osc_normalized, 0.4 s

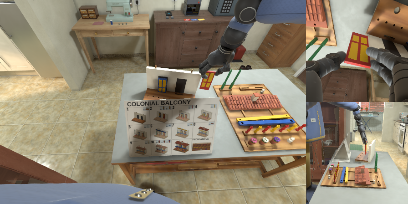R 808 -39 1021, 33 7 -94, -40 91 -7, 45, tips 0 -34 176, 15 28 177, -15 38 179. Base. Camera 129 24 1483, 60 25 -76, 38 -93 -1

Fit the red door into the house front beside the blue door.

[-0.128, 0.555, -0.173, 0.009, 0.002, -0.043, 0.61, 0.000, 0.000, 0.000, 0.000, 0.000, 0.000, 0.000, 0.000, 0.000, 0.000, 0.000, 0.000]
